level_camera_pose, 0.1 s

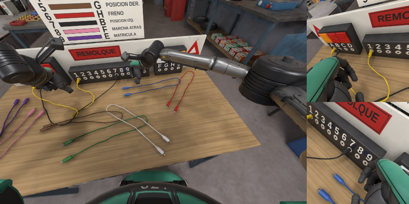R -101 384 442, -22 97 -13, -49 1 87, 13, tips 17 27 106, 17 67 107, 6 43 74, -10 40 66, -21 39 60. L -343 315 316, 15 97 20, 78 0 -62, 13, tips 17 -27 106, 17 -67 108, 6 -44 74, -10 -40 66, -21 -39 59. Base. Head 0 46. Camera 452, 0 79 61, 100 0 0
R475596361478597487451501587013t500500500i500500500m500500500r500500500l500500500 L414579329515597520578500438013t500500500i500500500m500500500r500500500l500500500 B500500500 E500500

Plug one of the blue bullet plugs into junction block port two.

R466599364478597487449500586013 L412578327516597519577500436013
